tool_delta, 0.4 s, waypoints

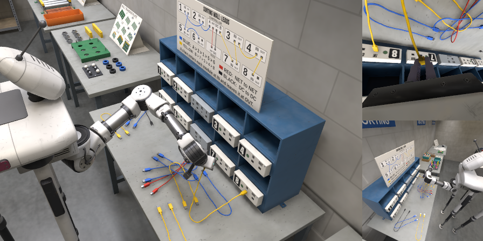R 109 986 938, 27 82 50, -88 1 47, 14. Base. Camera 1173, 0 62 78, 100 0 0

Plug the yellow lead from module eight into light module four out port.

R507362410533492543486
